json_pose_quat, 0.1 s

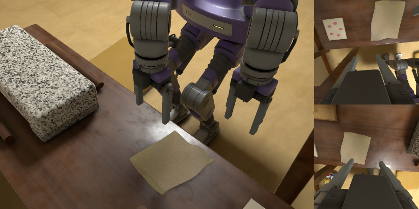R 487 217 152, 0 0 -100, 0 -100 0, 80. L 375 396 160, 0 0 -100, 0 -100 0, 57. Camera 823 565 657, -50 -49 -71, -70 71 0
{"right": {"position": [0.487, 0.217, 0.152], "rotation": [0.000, -1.000, 0.000, -0.001], "gripper": 0.080}, "left": {"position": [0.375, 0.396, 0.160], "rotation": [0.000, 1.000, -0.002, -0.001], "gripper": 0.057}}

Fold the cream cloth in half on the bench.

{"left": {"position": [0.375, 0.397, 0.161]}}
